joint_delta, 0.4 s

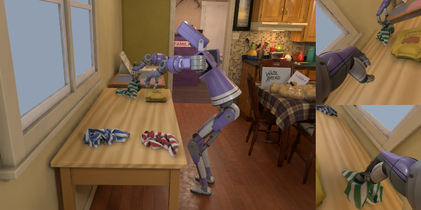R joints 110 18 -74 58 93 -53 -25, 680 13 962, 9 13 -99, 53 84 16, 0, tips 15 41 123, 21 56 125, 5 57 125, -13 54 122. L joints 81 109 -57 137 75 -36 28, 402 323 985, 14 -4 -99, -95 26 -15, 35, tips 15 -22 124, 21 -71 125, 4 -72 126, -13 -73 122. Torso joints 393. Base. Camera -303 2122 1450, 32 -90 -30, -94 -35 2

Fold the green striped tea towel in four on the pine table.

R559542515576456528641499t501512496i499491497m500495498r500498500 L500487508496498498498501t500500500i500500500m500500500r500500500 B500500500
